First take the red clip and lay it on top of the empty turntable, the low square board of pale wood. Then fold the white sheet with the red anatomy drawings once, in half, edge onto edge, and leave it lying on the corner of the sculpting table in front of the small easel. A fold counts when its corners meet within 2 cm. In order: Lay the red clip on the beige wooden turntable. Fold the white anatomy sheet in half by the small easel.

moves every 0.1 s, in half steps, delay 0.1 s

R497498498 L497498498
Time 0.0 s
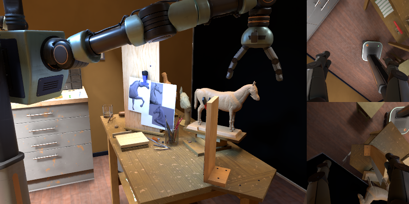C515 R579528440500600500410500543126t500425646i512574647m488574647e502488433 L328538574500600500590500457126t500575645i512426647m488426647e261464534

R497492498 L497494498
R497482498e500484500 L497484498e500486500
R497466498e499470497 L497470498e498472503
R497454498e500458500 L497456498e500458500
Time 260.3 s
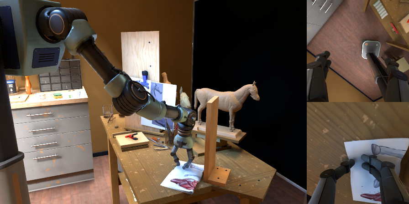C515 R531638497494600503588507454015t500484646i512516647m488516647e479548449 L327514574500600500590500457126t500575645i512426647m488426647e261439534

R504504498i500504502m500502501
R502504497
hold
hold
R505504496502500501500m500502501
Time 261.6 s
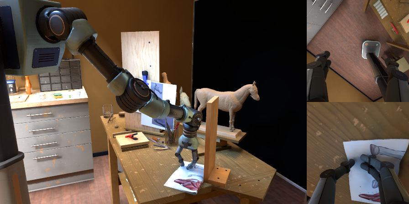C515 R535638495492600504588509454012t500484646i512514647m488513647e482546451 L327514574500600500590500457126t500575645i512426647m488426647e261439534

Ri500507502
Ri500508502m500506502
Rm500506502
R503504495m500507502
R504504493i500508503
R507506492m500508502
R509506492i500509503
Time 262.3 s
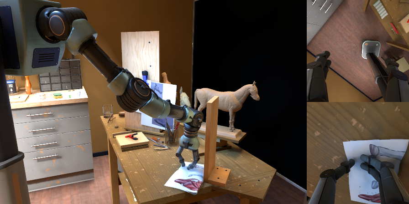C515 R536639495492600504588509454012t500484646i512513646m488513646e482546452 L327514574500600500590500457126t500575645i512426647m488426647e261439534

R510506490
R511506488i500510503m500509502
R511506488i500511503
R511506488m500509503
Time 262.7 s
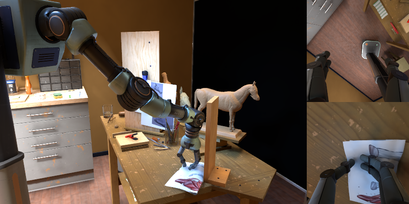C515 R537639495492600504588509454012t500484646i512513646m488514646e483545453 L327514574500600500590500457126t500575645i512426647m488426647e261439534

R511504488i500512503m500509503
hold
Rm500509503
Ri500511503
Rm500509503
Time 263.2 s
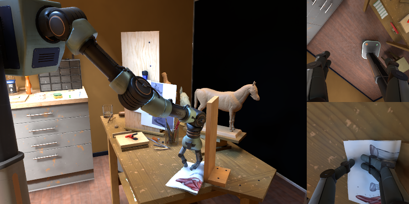C515 R538638494492600504588509454014t500484646i512515646m488515646e483545453 L327514574500600500590500457126t500575645i512426647m488426647e261439534

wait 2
R505504491498500499500m500509503
R508504491i500510503
R509504489
R509506489i500509503
R509506489i500508503
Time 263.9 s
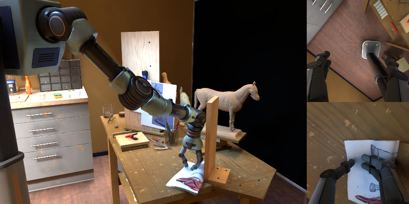C515 R539638494493600504588508454015t500484646i512516647m488515647e483545453 L327514574500600500590500457126t500575645i512426647m488426647e261439534

R510506490
R510506490
R508506491
Ri500508503
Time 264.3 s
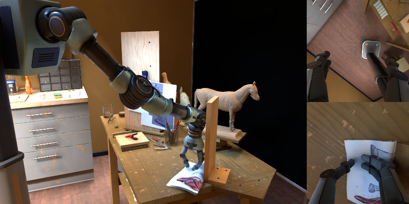C515 R540638493493600504588508454014t500484646i512516647m488515647e484544455 L327514574500600500590500457126t500575645i512426647m488426647e261439534

hold
Ri500508502
hold
R502508492
R499508495
R493508496
R489510498i500507502m500509502
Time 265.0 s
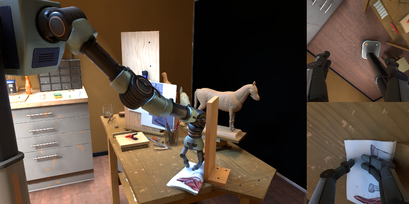C515 R540638493493600504588508454015t500484646i512517647m488516647e484545454 L327514574500600500590500457126t500575645i512426647m488426647e261439534

R486510501i500506502
R483510502i500504502
R483510502m500505502
R484510500i500502502
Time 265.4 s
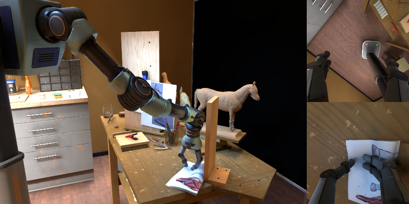C515 R538638494494600504588507454017t500484646i512519647m488519647e482546452 L327514574500600500590500457126t500575645i512426647m488426647e261439534

Ri500501501m500503501
R490512497i500500501m500502501
R493512496i500499501m500501501
Ri500499501m500500501
Ri500499501
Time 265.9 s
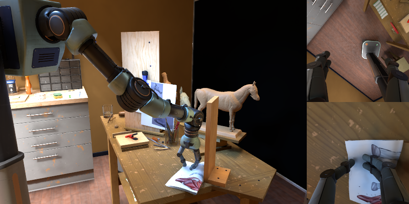C515 R537638495494600503588507454016t500484646i512518647m488518647e482546451 L327514574500600500590500457126t500575645i512426647m488426647e261440534

Ri500499501m500500501
Ri500499500
hold
R495510497m500501500
R498508496m500501500
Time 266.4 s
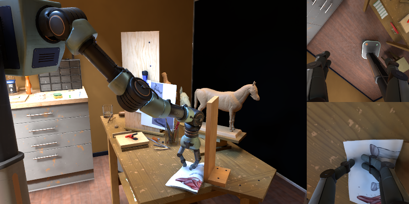C515 R537638495494600503588507454014t500484646i512515647m488516647e482546452 L327514574500600500590500457126t500575645i512426647m488426647e261439534

R501506494m500500501
R505504491m500500501
R508502491
R509502489
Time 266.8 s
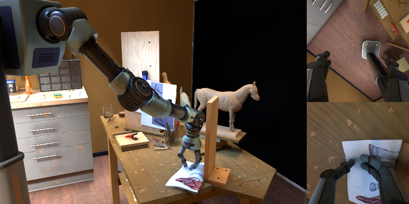C515 R538639494493600503588508454011t500484646i512513646m488513646e483545453 L327514574500600500590500457126t500575645i512426647m488426647e261439534

R510502490m500504501
R510502490i500504501
R513500489m500506502
R513500489i500506502m500507502
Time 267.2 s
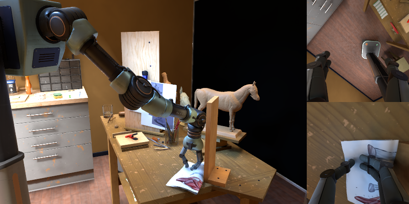C515 R540639493493600504588508454010t500484646i512512646m488511646e483545454 L327514574500600500590500457126t500575645i512426647m488426647e261439534

R512500491m500508502
R508502491i500506502m500509503
Ri500507502m500510503 L499498497
hold
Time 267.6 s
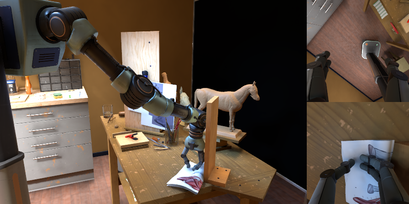C515 R541639492493600504588508454011t500484646i512513646m488512646e484544455 L327514574500600500590500457126t500575645i512426647m488426647e261439534

Ri500507502m500510503
Ri500507502m500510503
R501504494498500496500m500511503
R500508496497500494500
R498510496498500492500i500507502
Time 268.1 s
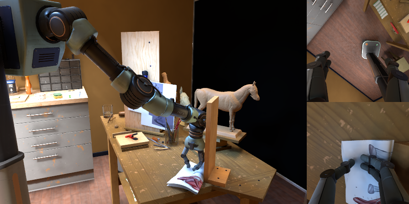C515 R541639493494600503588507454012t500484646i512514646m488513646e484545454 L327514574500600500590500457126t500575645i512426647m488426647e260440534

R495512497497500494500m500511503
R491512499498500496500m500511503
R485512503m500511503
R478512506
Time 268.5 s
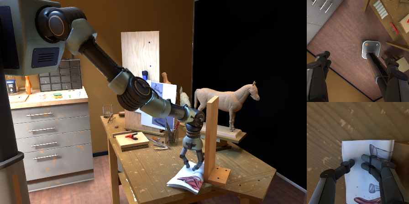C515 R540639493499600501589501454015t500484646i512517647m488516647e482546451 L327514574500600500590500457126t500575645i512426647m488426647e260440534

R473512507t500499500i500503501
R469514510i500500501m500506502 L504498498
R467514509t500503499i500496499m500498499
R469514510t500507498i500491498m500491498
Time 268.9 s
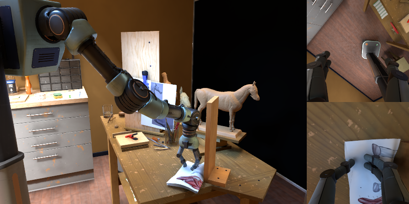C515 R536638495500600501589500454022t500484646i512523648m488523648e480548449 L327514573500600500590500457126t500575645i512426647m488426647e261439534

R475514507t500511496i500488496m500487496
R482512503t500512495i500488496m500487496
Rt500511495m500489497
R492510498t500508496i500491498m500496499
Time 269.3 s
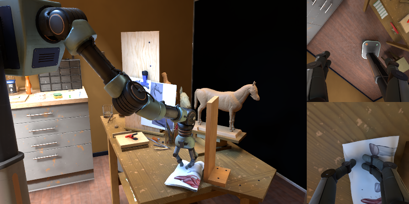C515 R533639497500600501589501454008t500489644i512518646m488511644e478548448 L327514574500600500590500457126t500575645i512426647m488426647e261439534

Rt500505498i500493499m500500501
Rt500503499i500494499m500502501
Rt500501500i500495500m500503502
Ri500496500
